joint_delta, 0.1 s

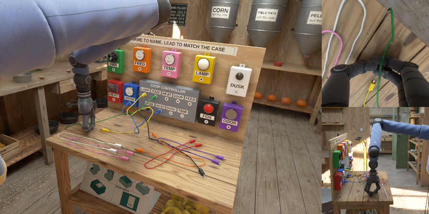R joints 102 4 -119 107 -63 2 150, 631 111 7, 4 -5 -100, 76 65 0, 0, tips 0 -7 157, 15 5 158, -15 4 158. Torso joints 720. Base. Camera -6 -683 542, 80 48 -37, 54 -84 8

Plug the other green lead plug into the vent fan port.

Rt500515490i500487492m500486492 B500500500
